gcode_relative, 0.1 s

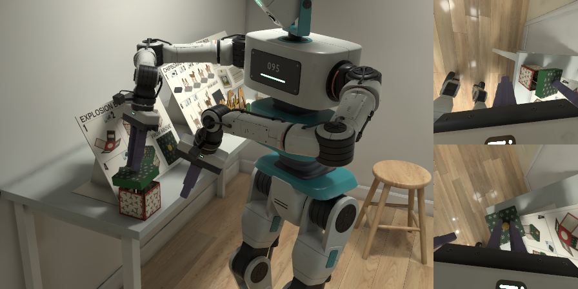R 520 -166 155, 22 3 -98, -3 -100 -4, 20. L 457 6 122, 10 -36 -93, 61 -71 35, 0. Base. Camera 1179 1036 802, -58 -72 -39, -79 62 3

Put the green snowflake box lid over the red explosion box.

T1 G91 G1 X-1.4 Y0.4 Z-4.7 A0.0 B0.0 C0.0 S0.0
